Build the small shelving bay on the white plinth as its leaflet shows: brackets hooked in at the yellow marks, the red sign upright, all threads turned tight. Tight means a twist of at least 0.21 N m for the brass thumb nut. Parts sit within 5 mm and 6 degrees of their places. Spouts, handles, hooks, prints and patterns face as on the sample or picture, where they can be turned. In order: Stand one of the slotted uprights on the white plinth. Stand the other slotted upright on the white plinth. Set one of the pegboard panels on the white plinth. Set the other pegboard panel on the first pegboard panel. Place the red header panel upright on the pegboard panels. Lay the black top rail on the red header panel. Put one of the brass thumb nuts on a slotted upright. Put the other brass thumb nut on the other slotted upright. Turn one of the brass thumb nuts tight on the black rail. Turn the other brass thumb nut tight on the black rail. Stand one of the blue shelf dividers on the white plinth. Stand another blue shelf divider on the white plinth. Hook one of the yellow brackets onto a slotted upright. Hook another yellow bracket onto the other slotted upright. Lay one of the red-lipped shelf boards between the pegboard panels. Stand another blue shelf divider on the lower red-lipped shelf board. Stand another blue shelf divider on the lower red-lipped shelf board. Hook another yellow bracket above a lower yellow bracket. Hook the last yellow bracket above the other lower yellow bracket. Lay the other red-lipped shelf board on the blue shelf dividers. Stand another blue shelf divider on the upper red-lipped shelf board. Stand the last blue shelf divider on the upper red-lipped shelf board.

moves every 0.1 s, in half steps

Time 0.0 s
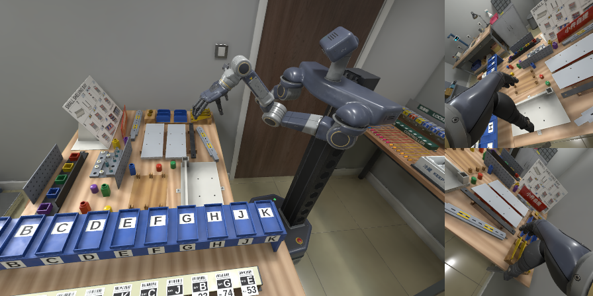C537 R509646563500600500404500471096t515488623i521606624m504606625r487607622l472604602e586647589 L498613456500600500596500529096t515512623i521394624m504394625r487393622l472396602e576616474

R504498499 L504498499
hold
Ri501500500r500489501l500498501
R502498498i502500500m501500500r500458494l502476507
Rm502500500r502436467l506446496
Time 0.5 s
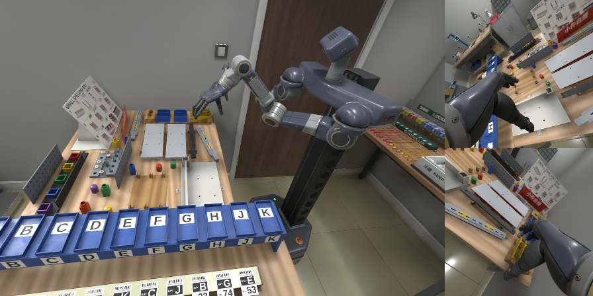C537 R509646563500600500404500471096t515488623i522605624m504606625r487578620l473590608e586647589 L498613456500600500596500529096t515512623i521394624m504394625r487393622l472396602e576616474

Rm502500500r503448447l507438468
Ri501500500r502475456l504462454
Rl502488462
Rl500500484
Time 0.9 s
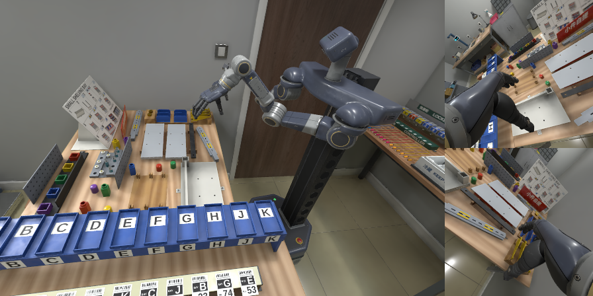C537 R509646563500600500404500471096t515488623i524605624m506606625r490539571l478539563e586647589 L498613456500600500596500529096t515512623i521394624m504394625r487393622l472396602e576616474

Rt500501500i500499500m500499500r500501495l501500494
R501504494t500509501i500488501m500491500 L509500486500498502500
R499514484500498502500t500511501i500485501m500488500 L518502468499496504500
R494528471498496502500t500515501i500487500m500488500 L529506443497492507500
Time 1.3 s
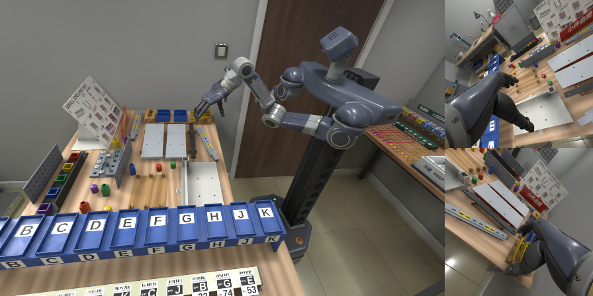C537 R508648561500600500404499470082t515497624i524592625m506597625r490540567l479539559e586648588 L500613452498600499595502531096t515512623i521394624m504394625r487393622l472396602e576618474

R490544459498496502500t500512500i500489500m500488500 L541508420498488509500
R486554452498496502500t500511500i500495500m500488500 L550510406498484511500
R483556446498496502500i500495500m500495500 L553512401496482511500e501538485
R483556444498496502500t500502500i500499500 L556510403496484509500e502532487
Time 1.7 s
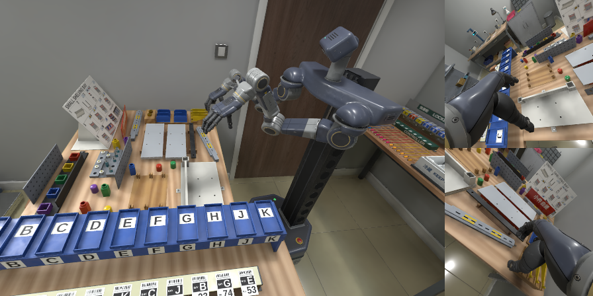C537 R504660550498600498405498467061t515509624i523585625m506586625r490540567l479539559e587656582 L510616431490599497590510542096t515512623i521394624m504394625r487393622l472396602e576627471

R484554442500496500500t500507500i500496500m500498500r500500499 L558508403496484509500
R486552440500496500500t500500501i500499500m500499500 L558508403496482509500
R485548436500496500500t500506500i500497500m500496500e491520475 L558508403496482511500
R486544431500496500500t500498500i500501500m500499500e487514478 L560508404496482511500
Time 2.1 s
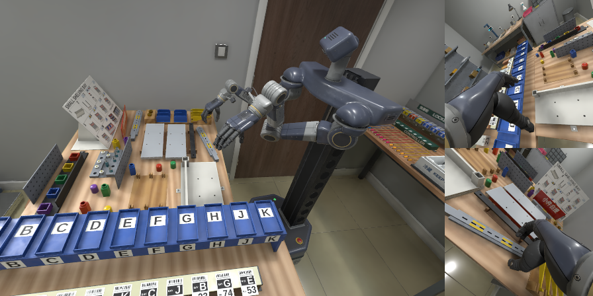C537 R501671537499600498406498465055t515513625i523582625m506584625r490540566l479539559e585661576 L522618410483598492583519553096t515512623i521394624m504394625r487393622l472396602e575633466

R487538427502496500500 L560506404496482511500
R491532424 L557506409496484509500
R493526424502498500500 L556506413496484509500e485508468
R494522438502498500500 L545504430495488507500e489504476
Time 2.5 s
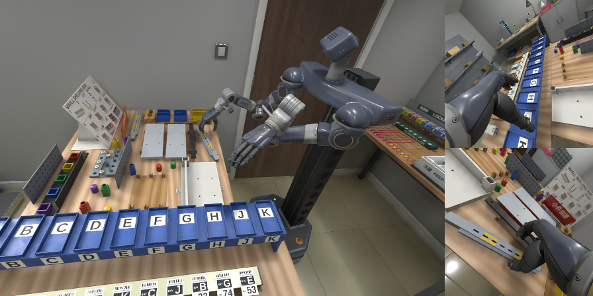C537 R498679521500600500407500462058t515511625i524583625m506584625r490540566l479539559e580664570 L534619391477596487574526562096t515512623i521394624m504394625r487393622l472396602e572636459

R498520462 L530502455497492505500
R500514482 L516500478
R503506493 L507498494500498502500
L504498499
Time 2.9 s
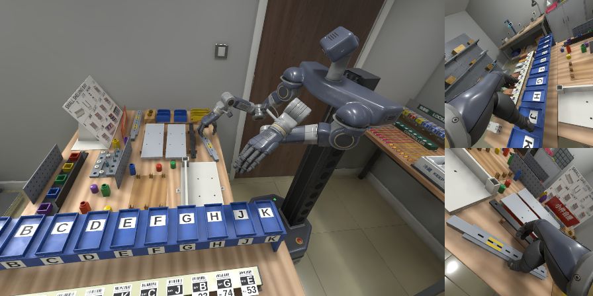C537 R498681517500600500407500462058t515511625i524583625m506584625r490540566l479539559e579665568 L536619387475596486572528563096t515512623i521394624m504394625r487393622l472396602e571636456

hold
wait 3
R504496499
L504500497
hold
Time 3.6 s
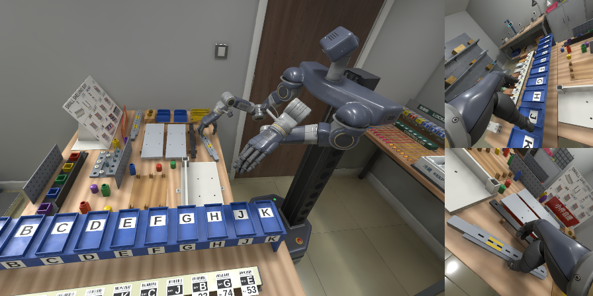C537 R498681517500600500407500462058t515511625i524583625m506584625r490540566l479539559e579665568 L536619387475596486572528563096t515512623i521394624m504394625r487393622l472396602e571636456

hold
R502500498 L504498499
R502514498
R504532499
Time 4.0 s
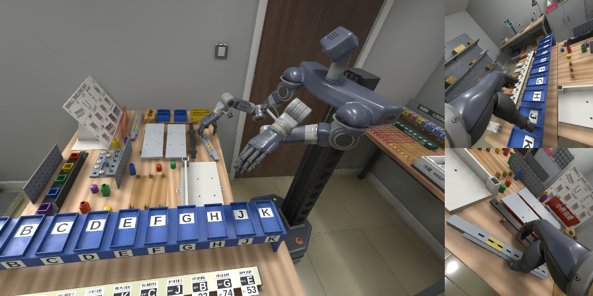C537 R498683517500600500407500462058t515511625i524583625m506584625r490540566l479539559e579665568 L537619386475596486572528563096t515512623i521394624m504394625r487393622l472396602e571636456

R502544500502500500500
R502546500
R502540500e517512492
R502532500e515508495
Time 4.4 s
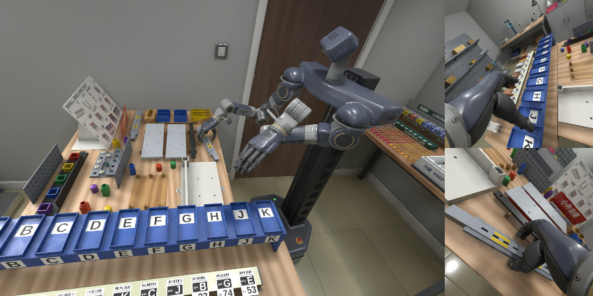C537 R498693517500600500407501462058t515511625i524583625m506584625r490540566l479539559e584669565 L537619386475596486572528563096t515512623i521394624m504394625r487393622l472396602e571636456

R502528500e513508493
R504524497e511508494
R502514500
hold
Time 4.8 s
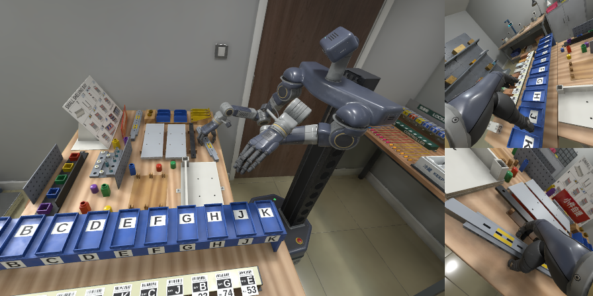C537 R498697517500600500407500462058t515511625i524583625m506584625r490540566l479539559e586670564 L537619386475596486572528563096t515512623i521394624m504394625r487393622l472396602e571636456

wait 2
Rt500505500i500495500m500495500
hold
Ri500495500m500495500
Rt500504500i500495500m500495500
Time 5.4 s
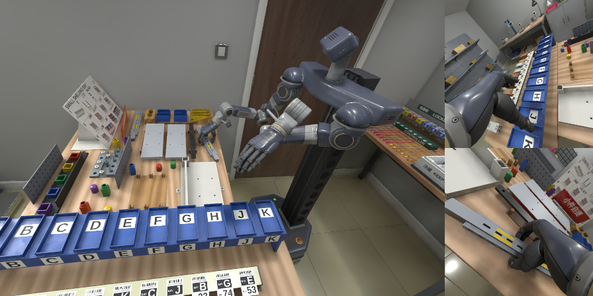C537 R498697517500600500407500462049t515515625i523579625m506579625r490540566l479539559e586670564 L537619386475596486572528563096t515512623i521394624m504394625r487393622l472396602e571636456

Rt500504500i500495500m500495500
Rt500504500i500495500m500495500
Rt500504500i500495500m500495500
Rt500504500i500498500m500499500
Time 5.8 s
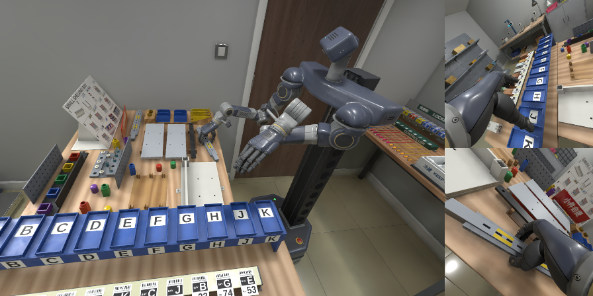C537 R498697517500600500407500462040t515519625i524574625m506574626r490540566l479539559e586670564 L537619386475596486572528563096t515512623i521394624m504394625r487393622l472396602e571636456

Rt500501500m500499500
Rt501514497i499494499m500494498r500501499l500500499
Rt502527493i499487497m500487496r500500497l500500498
Rt503535488i498483496m500483494l501500497
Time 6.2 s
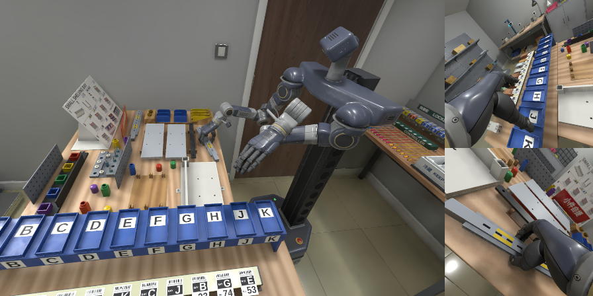C537 R498697517500600500407500462036t515521624i523572625m506572625r490540564l479539558e586670564 L537619386475596486572528563096t515512623i521394624m504394625r487393622l472396602e571636456

Ri498483495r500500497
Rt503535488i498481495m499482494r500500497l501501497
Rr500500497
Rr500500497l500500498
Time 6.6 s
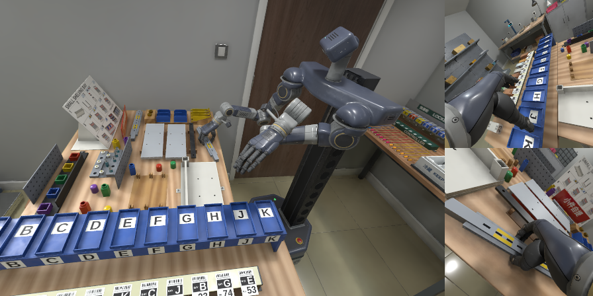C537 R498697517500600500407500462035t515521624i523571625m506571625r490540561l479540555e586670564 L537619386475596486572528563096t515512623i521394624m504394625r487393622l472396602e571636456

Ri499482495r500501497l500500498
hold
hold
Rr500500498l502498503
hold
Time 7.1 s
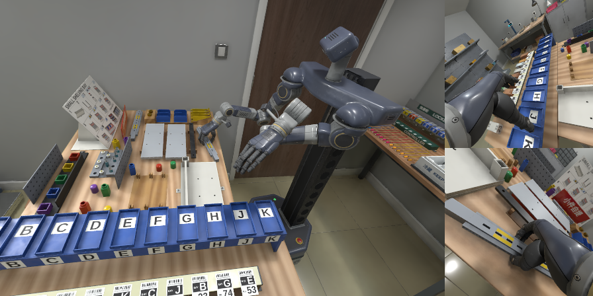C537 R498697517500600500407500462035t515521624i524571625m506571625r490541558l479539553e586670564 L537619386475596486572528563096t515512623i521394624m504394625r487393622l472396602e571636456

Rl502498503
Rl502498503
Rl502498503
Rl502498503
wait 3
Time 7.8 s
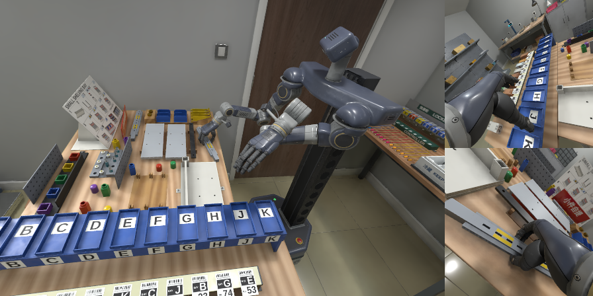C537 R498697517500600500407500462035t515521624i524571625m506571625r490540557l481535559e586670564 L537619386475596486572528563096t515512623i521394624m504394625r487393622l472396602e571636456

R504484497
R504468497
R501446496502498502500
R498430490503494504500
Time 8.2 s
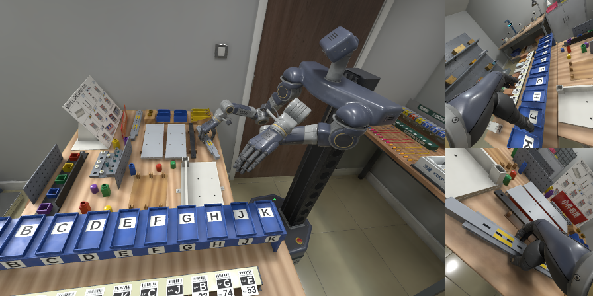C537 R498691517500600501408500462035t515521624i524571625m506571626r490540557l481535559e583669565 L536619386475596486572528563096t515512623i521394624m504394625r487393622l472396602e571636456

R492428471502486512500
R484438452504476520500
R479446439507472523500e456474507
R479448435507472525500e454474503
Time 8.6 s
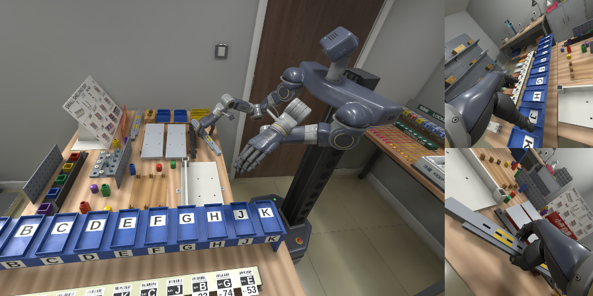C537 R494678508488599503415491448035t515521624i524571625m506571626r490540557l481535559e574663567 L536619386475596485572528563096t515512623i521394624m504394625r487393622l472396602e571636456

R478448433506472527500e456478497
R479450429506472527500e457480490
R481452424506474529500e454478485
R480452422506476529500
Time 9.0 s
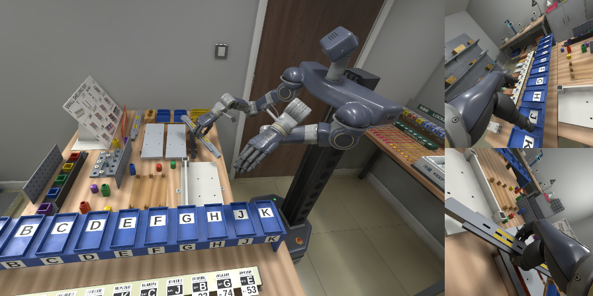C537 R488668493467594503431478431035t515521624i524571625m506571626r490540557l481535559e564658565 L536619387475596485572528563096t515512623i521394624m504394625r487393622l472396602e571636456

R481454418506476529500
R483454416506476531500
R484454413507478533500
R486454411507480533500
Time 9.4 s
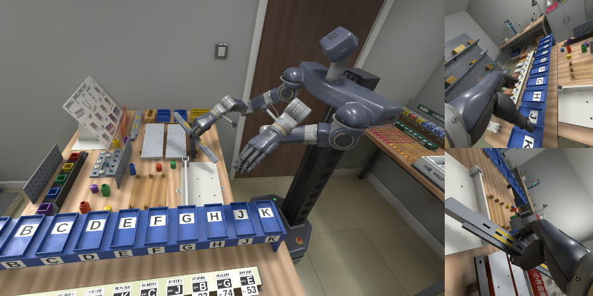C537 R482658474446584500450469419035t515521624i524571625m506571626r490540557l481535559e554654559 L536619386475596485572528563096t515512623i521394624m504394625r487393622l472396602e571636456

R487456407509480533500e453472459
R489458404509480533500e454470454
R491458404509482533500e461476447
R495458403509484533500e463478440
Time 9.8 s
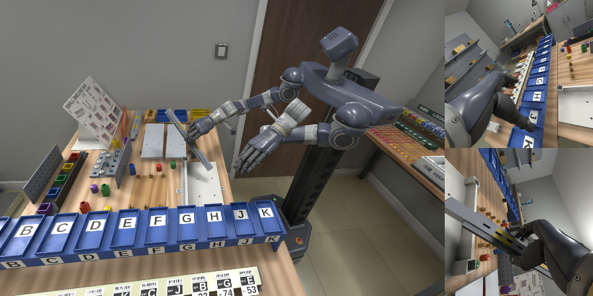C537 R478649453428569496471465411035t516521624i524571625m506571626r490540557l481535559e545648548 L536619386475596485572528563096t515512623i521394624m504394625r487393622l472396602e571636456

R498456400509484535500e466474435
R500458400511484534500e470472433
R502458400511486534500e473472428
R506458399511486534500e479472425
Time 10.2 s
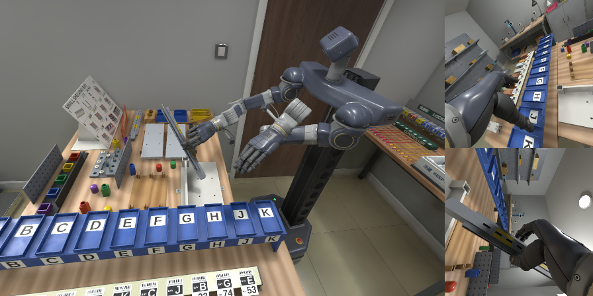C537 R477639431413549492490468406035t516521624i524571625m506571626r490540557l481535559e538642534 L537619386475596486572528563096t515512623i521394624m504394625r487393622l472396602e571636456

R510456400513488536500e482466422
R513456402515490536500
R517458403517490533500
R521456404517490533500
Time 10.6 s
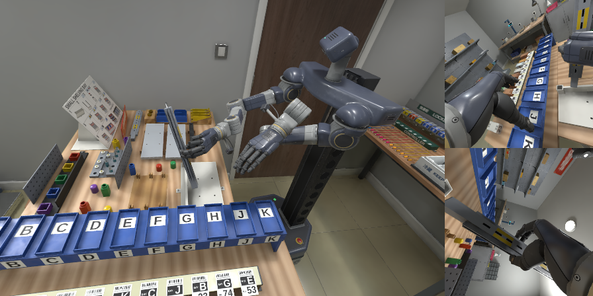C537 R479630409404527489506478403035t516521624i524571625m506571626r490540557l481535559e535635516 L537619386475596486572528563096t515512623i521394624m504394625r487393622l472396602e571636456

R526456405519492533500
R528458409519492533500
R527466423518494527500
R523480442515496522500e514468446
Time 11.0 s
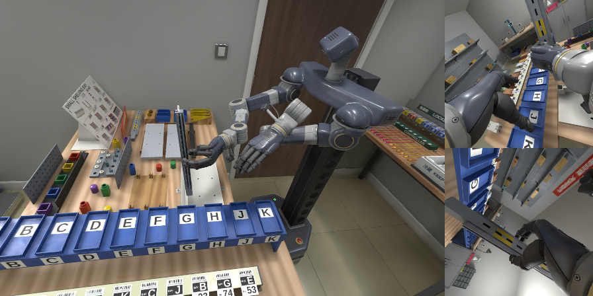C537 R485621388401506485515494401035t516521624i524571625m506571626r490540557l481535559e537626499 L537619386475596486572528563096t515512623i521394624m504394625r487393622l472396602e571636456

R515502464509498514500
R509518484504498507500
R503528495
R502528502500500502500
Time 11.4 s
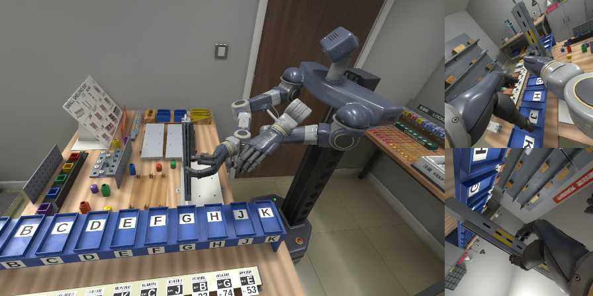C537 R487624382401500484516500401035t516521624i524571625m506571626r490540557l481535559e540626494 L537619386475596486572528563096t515512623i521394624m504394625r487393622l472396602e571636456

R503528504
R503530504
R502528502
R502528502
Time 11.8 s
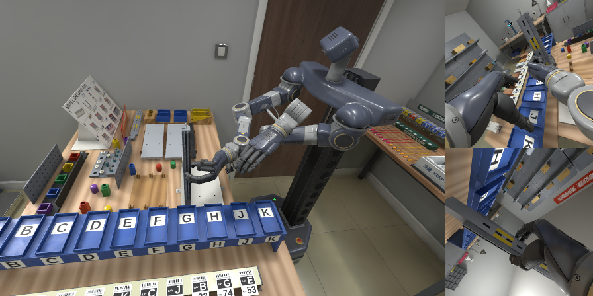C537 R487631382401500484516500401035t516521624i524571625m506571626r490540557l481535559e541630494 L537619386475596486572528563096t515512623i521394624m504394625r487393622l472396602e571636456

R502528502
R503528504
R503528504
R503524504
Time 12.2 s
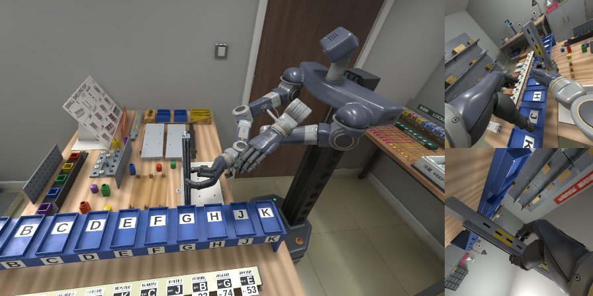C537 R487638383401500484516500401035t516521624i524571625m506571626r490540557l481535559e543634494 L537619386475596486572528563096t515512623i521394624m504394625r487393622l472396602e571636456

R502514502
hold
hold
hold
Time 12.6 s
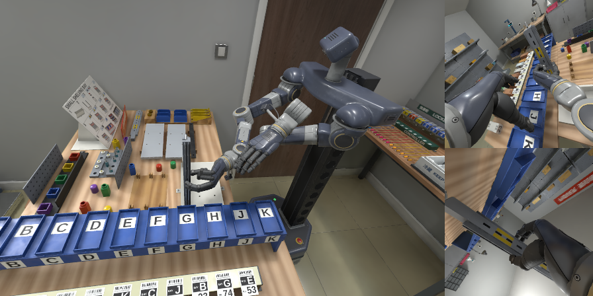C537 R487640382401500484516500401035t516521624i524571625m506571626r490540557l481535559e543635494 L537619386475596486572528563096t515512623i521394624m504394625r487393622l472396602e571636456

hold
hold
R501494506
hold
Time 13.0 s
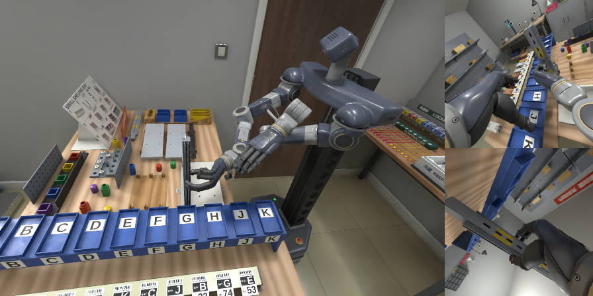C537 R486639383401500484516500401035t516521624i524571625m506571626r490540557l481535559e543635494 L537619386475596486572528563096t515512623i521394624m504394625r487393622l472396602e571636456

hold
hold
R501506504502498502500
R501514504
R501516504502498502500
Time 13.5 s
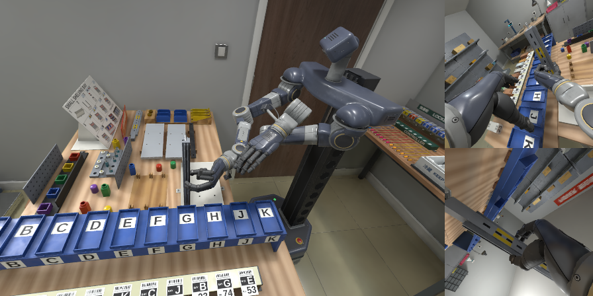C537 R486641383401499483517501401035t516521624i524571625m506571626r490540557l481535559e543635495 L537619386475596486572528563096t515512623i521394624m504394625r487393622l472396602e571636456

R502514502
R503514504
R502512502e502498498
hold
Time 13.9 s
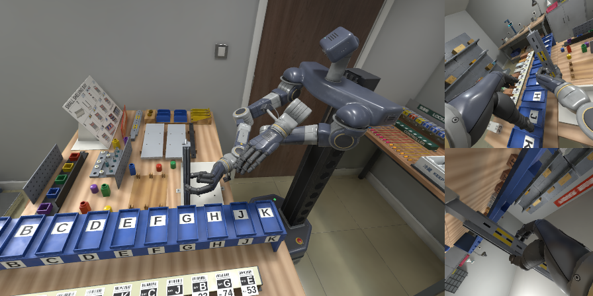C537 R486645383402499482518502402035t516521624i524571625m506571626r490540557l481535559e543636495 L537619386475596486572528563096t515512623i521394624m504394625r487393622l472396602e571636456

hold
R503496504
hold
R503500504
R502512502
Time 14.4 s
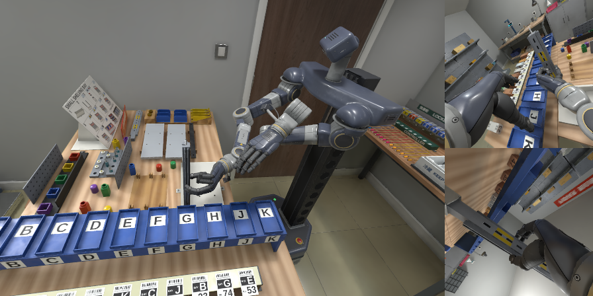C537 R486646383402499482517502402035t517521624i524571625m506571626r490540557l481535559e543636495 L537619386475596486572528563096t515512623i521394624m504394625r487393622l472396602e571636456

R502524502
R502528502
R503528504
R503520504
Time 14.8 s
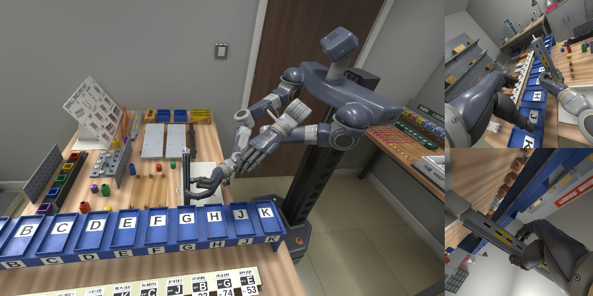C537 R486652383402499483517502402035t517521624i524571625m506571626r490540557l481535559e545639494 L537619386475596486572528563096t515512623i521394624m504394625r487393622l472396602e571636456

R502514502
R502506502
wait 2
R500500502t501518496i499491498m500491497l500500501
Rt501500500i500499500m500499500l500501500
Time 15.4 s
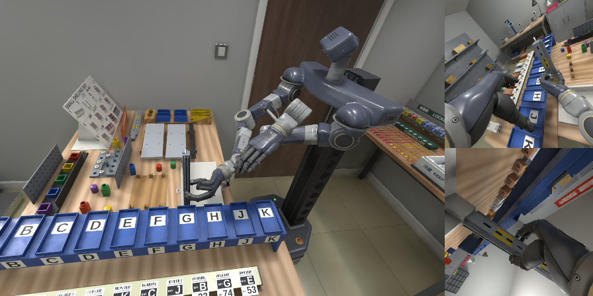C537 R486654383402499482518502402036t516521625i524572625m506571626r490540557l481535559e546640494 L537619386475596486572528563096t515512623i521394624m504394625r487393622l472396602e571636456

Rt500499500i500501500m500501500l501500500
Rt500498500i500503500m500503500l501500500
Rt500497500i500504500m500504500
Rt500493500i500508500m500508500r500500502l500501500
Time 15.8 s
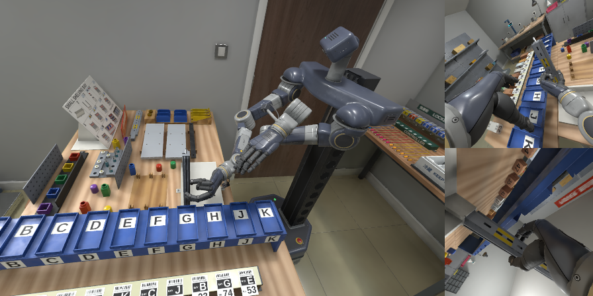C537 R486654383402499483517502402043t516517625i524575625m506575626r490540557l481535559e546640494 L537619386475596486572528563096t515512623i521394624m504394625r487393622l472396602e571636456

Rt499490500i500511500m500510500r500498503l499502501
Rt499493500i499507500m500507500r500500506
Rt499497500r500500504l499502502
Rr500500503l500501500
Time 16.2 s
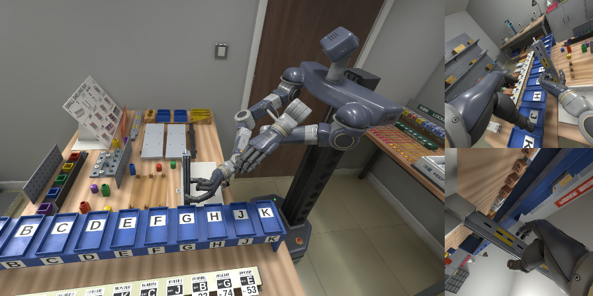C537 R486654383402499482517502402059t516510625i524584625m506583626r491540562l479537560e546640494 L537619386475596486572528563096t515512623i521394624m504394625r487393622l472396602e571636456

Rr500500502l500501500
Rl500501500
R511498504r500500502l500501500
R524496505l500501500
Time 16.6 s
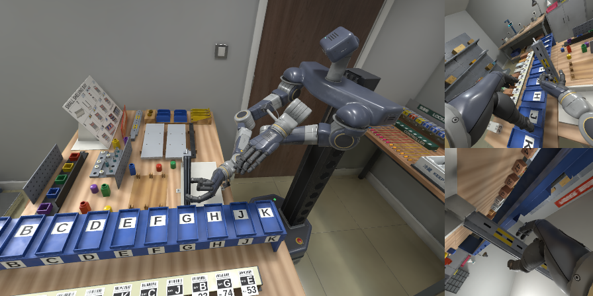C537 R487654383402499482518502402059t515510625i523584625m506583626r491540564l479538560e546640494 L537619386475596486572528563096t515512623i521394624m504394625r487393622l472396602e571636456

R537494509r499500502
R547492509
R547492509
R538494509
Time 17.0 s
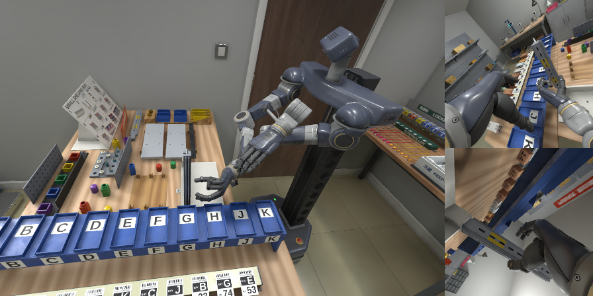C537 R496653385402499482518502402059t515510625i523584625m506583626r490540566l479539560e546643497 L537619386475596486572528563096t515512623i521394624m504394625r487393622l472396602e571636456

R526496505
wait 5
R502498502
hold
hold
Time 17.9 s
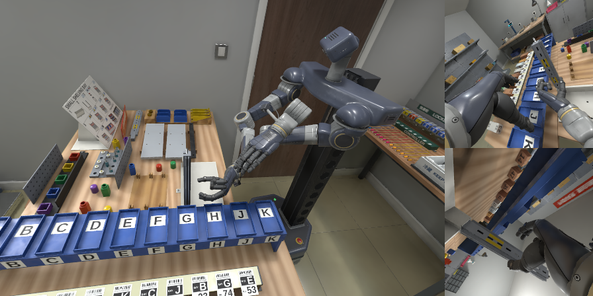C537 R499653385402499482518502402059t515510625i523584625m506583626r490540566l479539560e546644497 L537619386475596486572528563096t515512623i521394624m504394625r487393622l472396602e571636456

Rt500492500i500508500m500509500
Rt500484500i500516500m500517500
Rt500479498i500518499m500521499
Ri500512499
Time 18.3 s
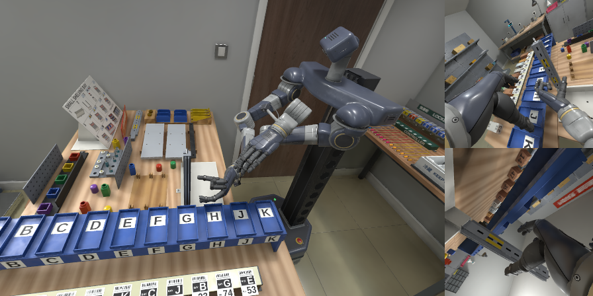C537 R499653385402499482518502402094t515492624i524601625m506602626r490540566l479539560e546644497 L537619386475596486572528563096t515512623i521394624m504394625r487393622l472396602e571636456

hold
Ri500504499
hold
hold
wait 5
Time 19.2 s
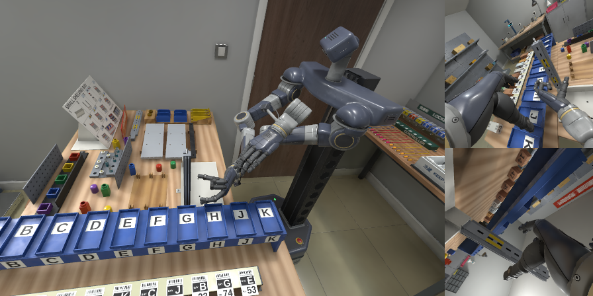C537 R499653385402499482518502402096t515488623i524606624m506606625r490540566l479539560e546644497 L537619386475596486572528563096t515512623i521394624m504394625r487393622l472396602e571636456

R495500517497504496500t500508501i500494501m500496500 L501504506498500500500
R486502540494508491500t500517501i500484501m500487500 L500508510
R475504566491512486500t500516501i500485501e487514547 L497514517496500503500
R466504584488514482500t500508500i500489500m500487500 L494520522495500503500
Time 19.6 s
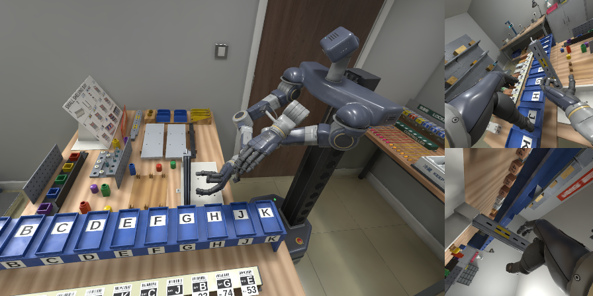C537 R494654396401506489511496401074t515503624i524591625m506594625r490540566l479539560e545646503 L536622388474595484572530563096t515512623i521394624m504394625r487393622l472396602e574639458

R460506596487516478500t500504500i500495500m500495500 L493524524493500504500
R459506598487518476500m500495500 L493526526495500505500
R461506598485520477500 L493528526495500505500
R461506598485520477500e505518562 L493530526495500503500
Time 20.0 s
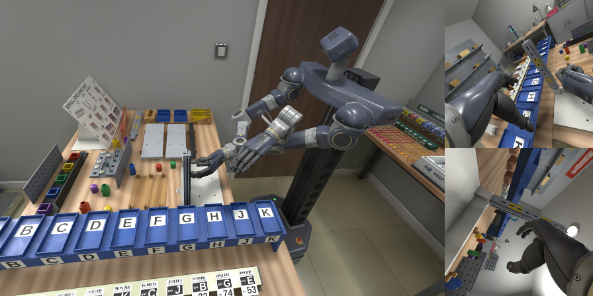C537 R485656417403524501496484401067t516506624i524587625m506588625r490540566l479539560e545652518 L534628393471594479571535561096t515512623i521394624m504394625r487393622l472396602e582649461

R459508598485520477500e504514560 L491530526495500503500
R457506599485520477500e508514558 L489530527493500504500
R457506599485522475500e511512553 L489532529493500504500
R458506596484522473500e510508549 L491534528495500503500
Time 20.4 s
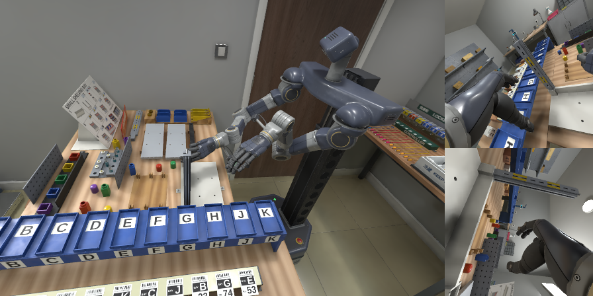C537 R476659439410542511477475406067t516506624i524587625m506588625r490540566l479539560e547655531 L531635399469592475570540559096t515512623i521394624m504394625r487393622l472396602e593659462

R460506594484520473500e509504545 L491534528495500503500
R459506592485522475500e508502541 L491534528495500503500
R461506590485522475500e505498536 L489532529493500506500
R462506585484522473500e502494532 L489532529493500506500
